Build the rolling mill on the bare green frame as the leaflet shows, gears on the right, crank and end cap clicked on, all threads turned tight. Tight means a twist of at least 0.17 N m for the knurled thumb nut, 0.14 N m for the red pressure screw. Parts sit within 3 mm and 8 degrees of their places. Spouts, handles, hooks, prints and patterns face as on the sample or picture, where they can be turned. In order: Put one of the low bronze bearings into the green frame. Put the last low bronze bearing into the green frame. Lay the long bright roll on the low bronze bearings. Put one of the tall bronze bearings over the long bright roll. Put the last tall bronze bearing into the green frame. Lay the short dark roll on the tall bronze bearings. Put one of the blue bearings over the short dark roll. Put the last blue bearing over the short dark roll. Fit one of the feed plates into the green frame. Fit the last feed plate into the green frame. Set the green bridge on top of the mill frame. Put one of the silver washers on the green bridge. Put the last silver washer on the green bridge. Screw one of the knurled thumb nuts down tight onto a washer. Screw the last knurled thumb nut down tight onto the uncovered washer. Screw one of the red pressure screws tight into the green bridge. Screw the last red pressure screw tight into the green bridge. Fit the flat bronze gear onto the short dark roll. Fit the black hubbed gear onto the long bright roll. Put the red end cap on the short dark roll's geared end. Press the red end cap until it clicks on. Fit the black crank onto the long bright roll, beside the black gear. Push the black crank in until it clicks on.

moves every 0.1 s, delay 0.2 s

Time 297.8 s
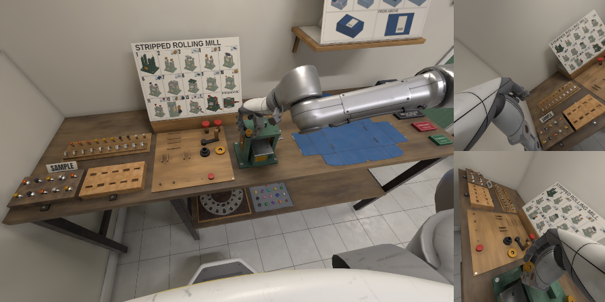C551 R521607355499600500425500566025t515531633i526568634m506576635r489546561e625539318 L360540305500600500516500401104t509510633i525388635m506387635r489387631e347547215 E491551

Rt500500501m500497500r500499505
Rm500498500r500499504
hold
Rr500499501
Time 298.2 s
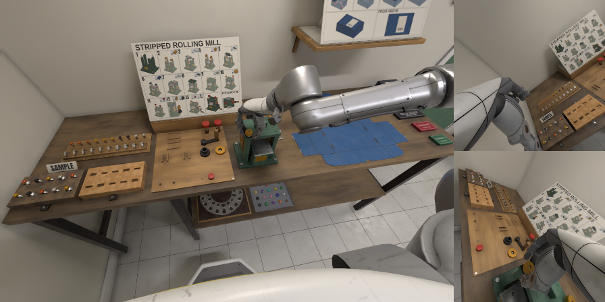C551 R521607355499600500425500566030t515527634i526573635m506574635r489544569e625539318 L360540305500600500516500401104t509510633i525388635m506387635r489387631e347547215 E491551

R501500499500499500500t500501500m500499500
R502500500500486499500t500504499i499498500m500498499
R503500502500468499500t500501500i499500500m500499500e495475500
R504499504500459500500t500504499i500498499m500498499
R503498503500459501500t501511497i500495498m500494498r500501498
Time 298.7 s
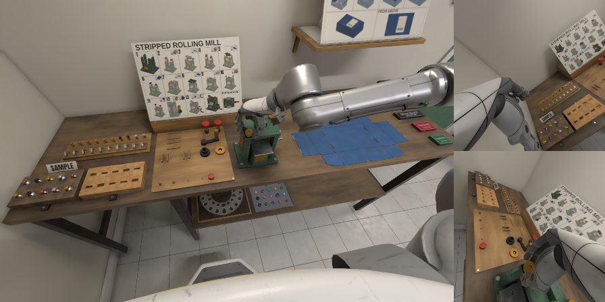C551 R521608355501600500417501556026t515530634i525572635m506572635r489543571e625538318 L360540305500600500516500401104t509510633i525388635m506387635r489387631e347547215 E491551

R501498502500461500500t500499500i501500500m501500500r500500501e485488511
R500498500500457500500m500502501r500500501e484514517
R500497498499455500500t500502500i499500500m500499500
R500497497499471501500t502524492i498490497m499488495r500500498
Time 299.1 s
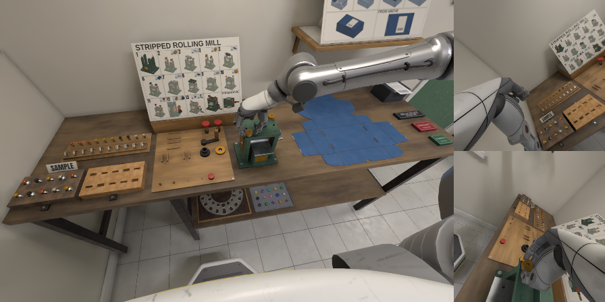C551 R522608357501600501400501502022t516532633i526571635m507570635r489543571e621528320 L360540305500600500516500401104t509510633i525388635m506387635r489387631e348547215 E491551

R500498498499492501500t505540482i497481494m499480491r500500497
R501499498500505500500t499500500i501503501m500501501r500500501
R501499498500509499500t501517495i500495499m500494498r500501500
R500499498500513499500t504534485i498486495m500485493r500501497
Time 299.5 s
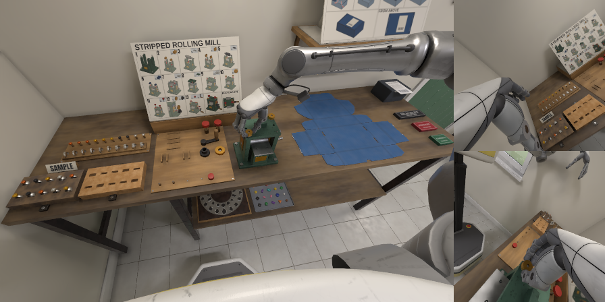C551 R521608356499600500405499470016t516535633i525568634m506567633r489543569e617534324 L360540305500600500516500401104t509510633i525388635m506387635r489387631e347547215 E491551

R500500499500517500500t506543477i497480492m499479489r500500497
R500500499500519500500t505542477m499480490r500500497
R501499499500520500500t506543477i497481493m499478490r500500497
R500499498500521500500t505543477m500480491
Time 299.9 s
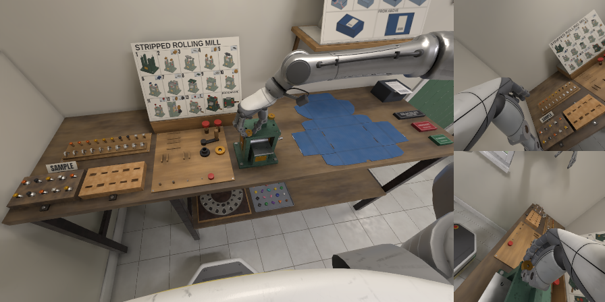C551 R521608356500600500401500489015t516536633i525568634m505567633r489544567e619532322 L360540305500600500516500401104t509510633i525388635m506387635r489387631e347547215 E491551

R500499498500521500500t505543477i497479492r500501497
R500499498500521500500t505542476m503485492r500501497
R499499497501521500500t505542476i496478491m503485492r500501497e505503496
R499499497501521501500t505542477
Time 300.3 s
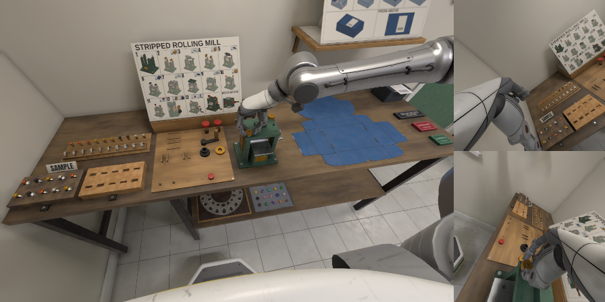C551 R522607356501600499401501516012t516537633i527568634m503562633r489545563e622530319 L360540305500600500516500401104t509510633i525388635m506387635r489387631e347547215 E491551

R498499497500521501500t505542477r500501498
R498499497500521501500t505542476
R498499497500520500500t505542476m501483491
R499499498501514500500t505542476m501481490
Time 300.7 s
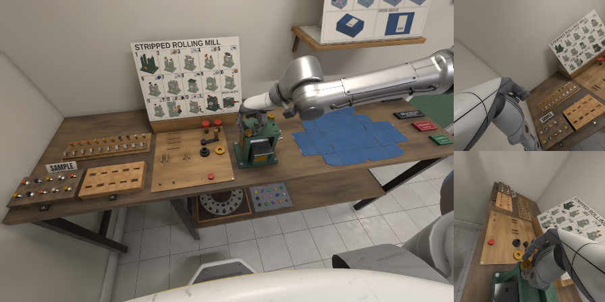C551 R522607356500600499410501543013t516537633i528567634m504565634r489546560e624532317 L360540305500600500516500401104t509510633i525388635m506387635r489387631e347547215 E491551

Rt505542477
Rt505542477
Rt505542477i493479491
R499499499500502500500t505542477
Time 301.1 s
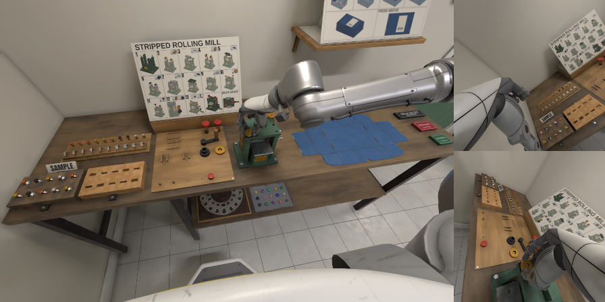C551 R522607356500600500417500555013t516537633i529567634m505565634r489546560e625536317 L360540305500600500516500401104t509510633i525388635m506387635r489387631e347547215 E491551

R499500498500508500500t505542477i495478491
R499499498500515500500t505542477m501482491
R499499498500519501500t505542476
R498499498500519501500t505542476i494477490
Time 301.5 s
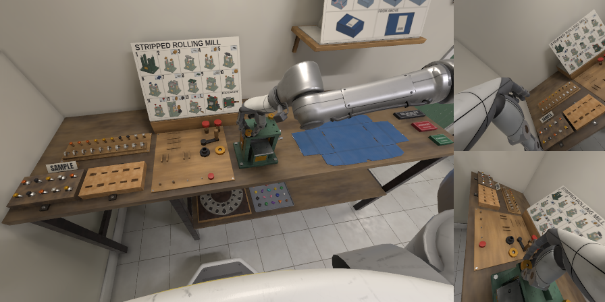C551 R522607356501600500420500560014t516537633i527568634m505565634r489546560e626536317 L360540305500600500516500401104t509510633i525388635m506387635r489387631e347547215 E491551

R498499498500519500500t505542476m499482491
R498499499500519500500t505542476
R499499498500513500500t505543477
Rt505543476i498478491
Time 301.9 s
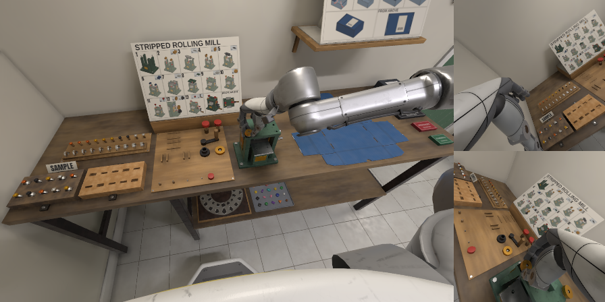C551 R521607356500600500438500578015t516536633i524569634m507566634r489546560e624541319 L360540305500600500516500401104t509510633i525388635m506387635r489387631e347547215 E491551

Rt505544476
Rt505543476
R500499499500500500500t505543476
Rt505543476i498477490
Rt505543476
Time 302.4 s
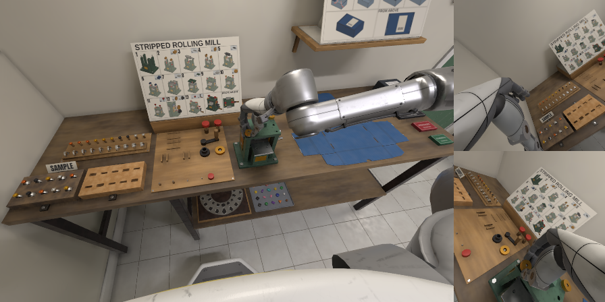C551 R522607356500600500444500583015t516536633i524569634m507566634r489546560e623542320 L360540305500600500516500401104t509510633i525388635m506387635r489387631e347547215 E491551

Rt505543476
Rt504538481i496481492m498485492
Rt501517494i497492497m499494497
Rt500499500i499500500m501501500
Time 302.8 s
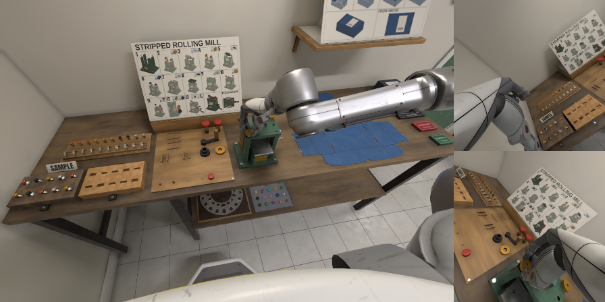C551 R522607356500600500443501582014t516536633i527568634m508565634r489546560e623542320 L360540305500600500516500401104t509510633i525388635m506387635r489387631e347547215 E491551

Ri499500500m501502501
Rt500499500m501501500
R500499498i500501500m500501500
Rt500499500i501502500m500502500
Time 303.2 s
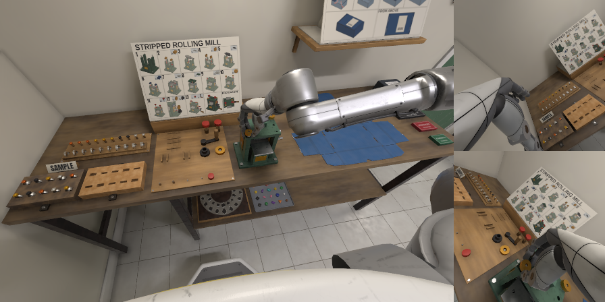C551 R522607356500600500443501582018t516533633i527570635m507566634r489546560e623542320 L360540305500600500516500401104t509510633i525388635m506387635r489387631e347547215 E491551

Rt499495499i500506500m500506500r500499502
Rt499494500m500507500r500499506
Rt499496501i499503501m500505501r500498508
Rm500501501r500498507
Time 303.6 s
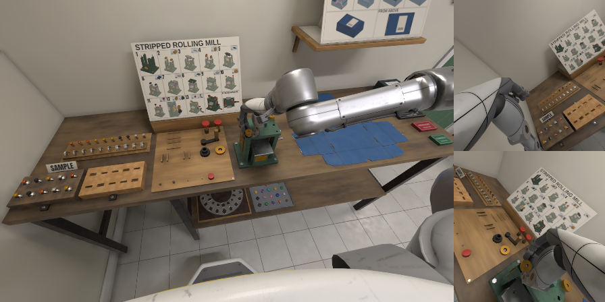C551 R522607356500600500443501582024t515531633i527573635m507570634r489546560e623542320 L360540305500600500516500401104t509510633i525388635m506387635r489387631e347547215 E491551

Ri499499501r500499505
Rt500501500i499498500
hold
Rr500500501
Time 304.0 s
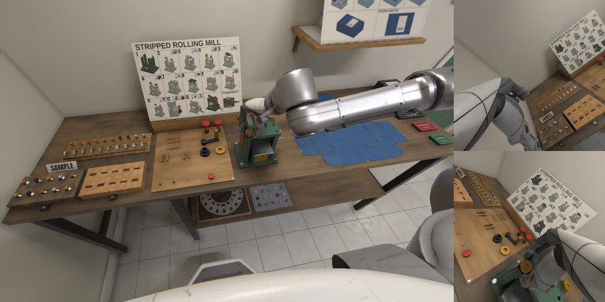C551 R522607356500600500444501583031t515527634i526576636m507574635r489543570e623542320 L360540305500600500516500401104t509510633i525388635m506387635r489387631e347547215 E491551

Ri500499500
hold
R500500499
R499500498500501500500
R500499498t500499500i500501500m499501500
R501491499t499495500i500505500m499504500
R501483500m500504500
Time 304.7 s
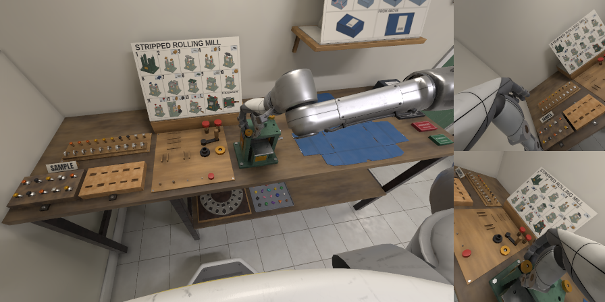C551 R521607356500600500444501583029t515528634i525573636m507574635r489544571e623542321 L360540305500600500516500401104t509510633i525388635m506387635r489387631e347547215 E491551

R495477505501497501500
R488476511500493500500t500499500
R477491522500487500500
R469512530500483500500
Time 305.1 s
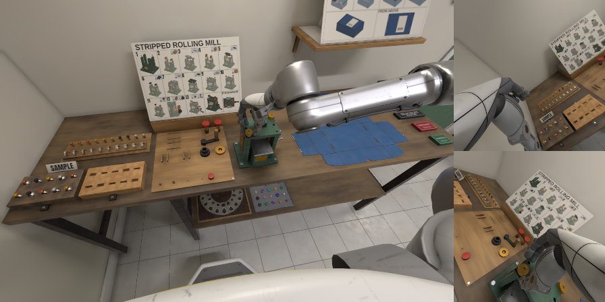C551 R520602357500600500443500582038t514523634i525578636m507578635r489544571e623539321 L360540305500600500516500401104t509510633i525388635m506387635r489387631e347547215 E491551

R464527535500480500500e466514527
R464529536500480501500e463513526
R464529535501480501500e460512525
R464529535501480501500
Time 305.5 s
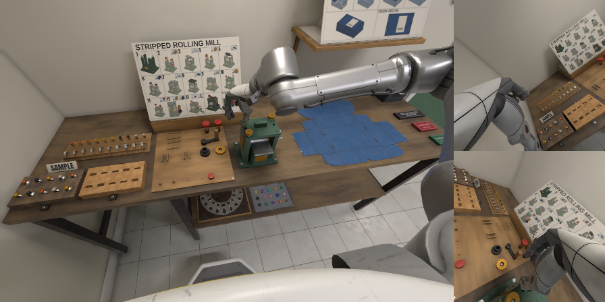C551 R509604368501600499426501568039t514523634i525578636m507578635r489544571e613539329 L360540305500600500516500401104t509510633i525388635m506387635r489387631e347547215 E491551

R463529535501480501500
R464530536501480501500
R465528535501481501500
R468526532501482500500
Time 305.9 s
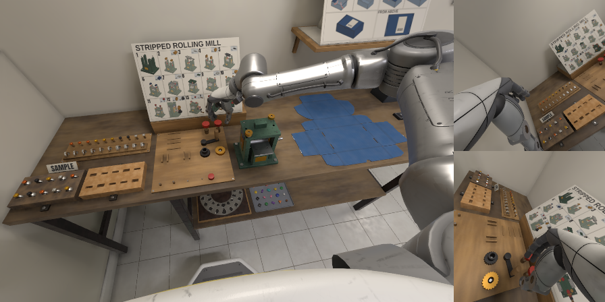C551 R494617382501600499410501544039t514523634i525578636m507578635r489544571e595543338 L360540305500600500516500401104t509510633i525388635m506387635r489387631e347548215 E491551

R476522523501486500500
R485517513501491501500
R495510505
R500504501
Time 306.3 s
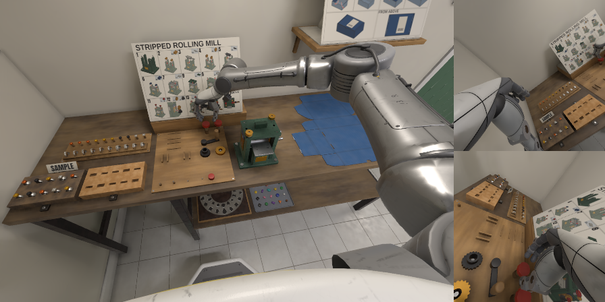C551 R481626394501600499403501523039t514523634i525578636m507578635r489544571e574552344 L360540304500600500516500401104t509510633i525388635m506387635r489387631e348548215 E491551

hold
hold
R500504499
R501508500
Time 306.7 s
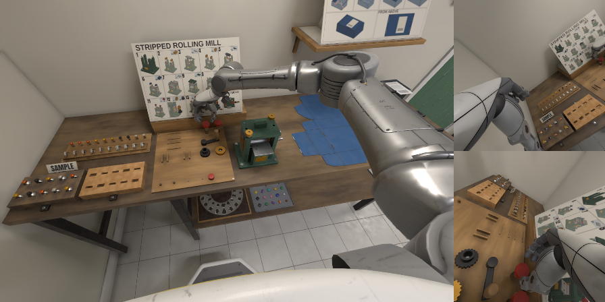C551 R479630397500600499402500518039t514523634i525578636m507578635r489544571e571555344 L360540304500600500516500401104t509510633i525388635m506387635r489387631e348548215 E491551

R501511499
R501510499
R501509499
R502507499501500500500
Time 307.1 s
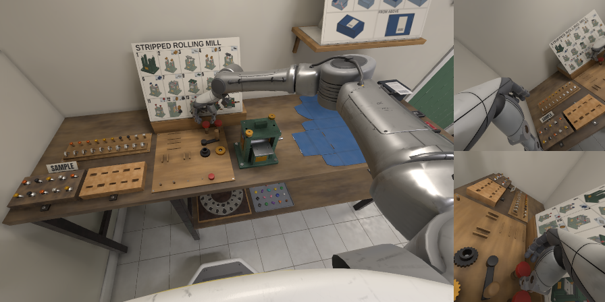C551 R479633397500600500402500518039t514523634i525578636m507578635r489544571e571557344 L360540304500600500516500401104t509510633i525388635m506387635r489387631e348548215 E491551

hold
hold
hold
R501499499t500502500i500498500m500498500
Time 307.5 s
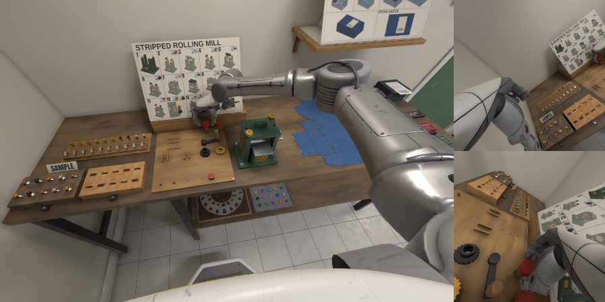C551 R479637397500600500402500517039t514523634i525578636m507578635r489544571e571559344 L360540304500600500516500401104t509510633i525388635m506387635r489387631e348548215 E491551

Rt501505500i500495500m500495500
Rt501505500i500495500m500495500
Rt501505500i500494500m500495500
Rt500501500i500494500m500495500
Ri500499500m500499500
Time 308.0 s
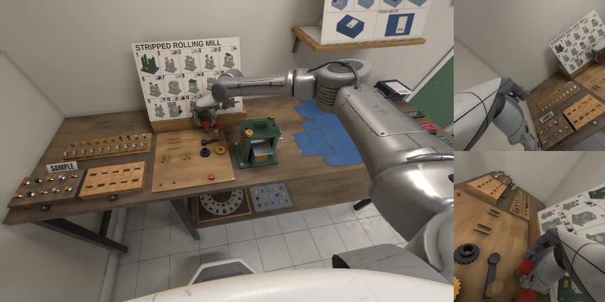C551 R479636397500600500402500518031t515527634i525574636m507574635r489544571e571559344 L360540304500600500516500401104t509510633i525388635m506387635r489387631e348548215 E491551

Rt501507498i500498499m500498499r500500499
Rt501514497i499497498m500497498r500500497
Rt501516496i499494498m499494497
Rt501514497r500500497
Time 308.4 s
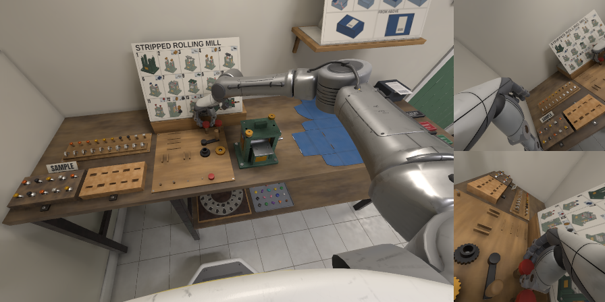C551 R479636397500600500402500518029t515527634i526572636m507572636r489544571e571559344 L360540304500600500516500401104t509510633i525388635m506387635r489387631e348548215 E491551

Rt501513497i499492498m500493498r500500497
Rt501513497r500500497
Rt501513497r500500497
Rt501514497r500501497
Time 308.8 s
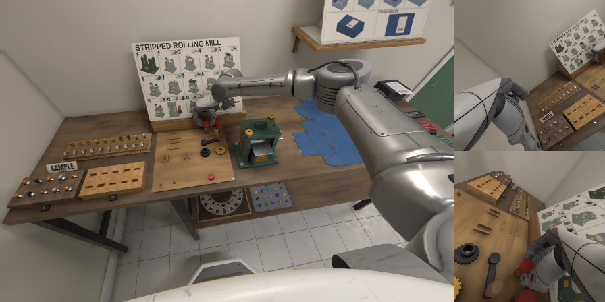C551 R479637397500600500402500518027t515529634i526572635m507572635r489544567e571559344 L360540304500600500516500401104t509510633i525388635m506387635r489387631e348548215 E491551

Rt501514497r500501497
Rt501514497r500501497
R501498499t501514497r500501498
Rt501514497r500501498
